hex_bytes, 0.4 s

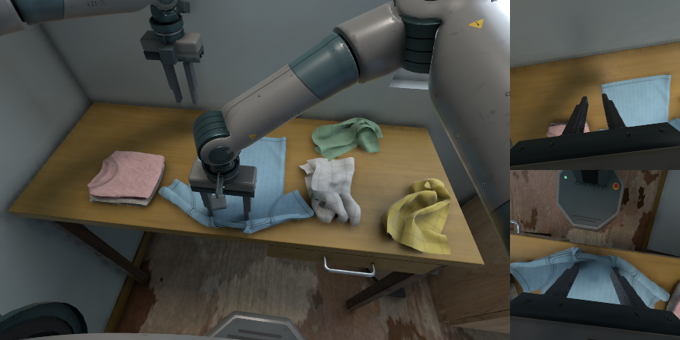R -62 554 288, 0 100 0, -99 0 12, 76. L -188 430 575, 0 100 0, 99 0 -12, 35. Base. Head 7 53. Camera 1414, 0 80 60, 100 0 0

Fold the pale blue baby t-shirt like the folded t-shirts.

8E77C27358037F78027CB800800800800800800BAD800800800800800
